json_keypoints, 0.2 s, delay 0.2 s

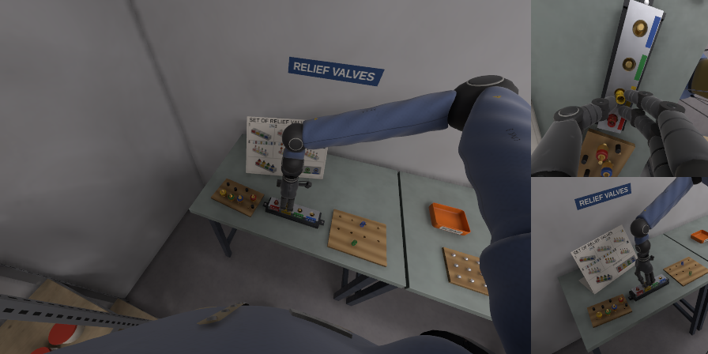R 615 -31 77, 1 0 -100, -100 2 -1, 5, tips 0 -15 176, 15 16 178, -15 9 177. Base. Camera 134 4 827, 63 8 -77, 12 -99 0
{"arm": {"points": [613.7, -31.3, 196.7, 627.3, -31.3, 76.8, 602.0, -30.8, 76.6], "thumb": [0.0, -15.1, 176.4], "index": [15.2, 16.3, 178.3], "middle": [-15.2, 8.9, 177.4]}, "base": [0.0, 0.0, 0.000]}

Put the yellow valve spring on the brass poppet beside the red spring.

{"arm": {"points": [613.6, -31.4, 191.4, 624.6, -31.4, 71.5, 604.6, -31.0, 71.3], "thumb": [0.0, -12.0, 175.1], "index": [15.2, 12.5, 177.4], "middle": [-15.2, 9.6, 177.3]}}
